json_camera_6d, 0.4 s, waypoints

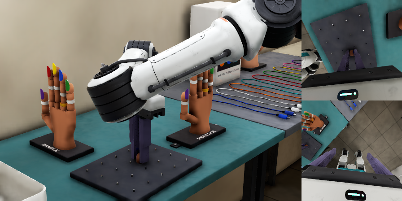R 441 -182 1166, 0 95 33, 100 3 -8, 128. L -26 137 1205, 0 95 32, -67 -24 70, 20. Camera 553, 0 -95 -32
{"right": {"position": [0.441, -0.182, 1.166], "rotation": [0.089, -0.324, 0.942, 0.996, 0.032, -0.083], "gripper": 0.128}, "left": {"position": [-0.026, 0.137, 1.205], "rotation": [-0.743, 0.215, -0.634, -0.670, -0.241, 0.703], "gripper": 0.020}}

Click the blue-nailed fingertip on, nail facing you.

{"right": {"position": [0.441, -0.182, 1.166], "rotation": [0.089, -0.324, 0.942, 0.996, 0.032, -0.083], "gripper": 0.128}, "left": {"position": [-0.026, 0.129, 1.202], "rotation": [-0.743, 0.215, -0.634, -0.670, -0.241, 0.702], "gripper": 0.000}}
